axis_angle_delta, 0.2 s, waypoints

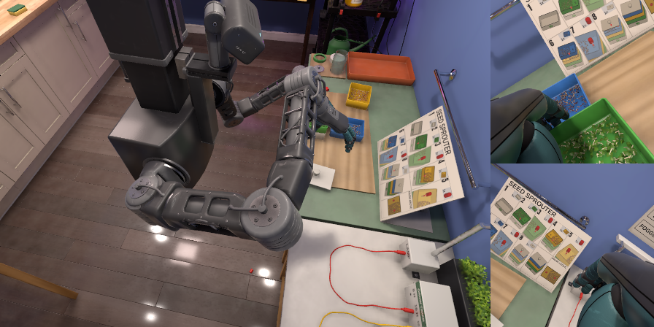R 452 80 1143, 0 0 -100, 100 0 0, 96, tips 15 -12 123, 21 106 124, 4 106 125, -13 107 122. L 439 486 847, 3 -8 -100, -100 -3 -3, 96, tips 16 24 116, 21 -113 121, 4 -109 123, -13 -109 120. Base. Camera 353 -506 1775, -16 56 -81, 97 24 -2

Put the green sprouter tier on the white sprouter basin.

right position: 0.0 0.0 0.0
left position: 0.0 0.0 1.8; thumb: -0.1 0.0 -0.1; index: 0.0 -0.8 -0.6; middle: 0.0 -0.9 -0.5; ring: 0.0 -0.9 -0.5
base: 0.0 0.0 0.0
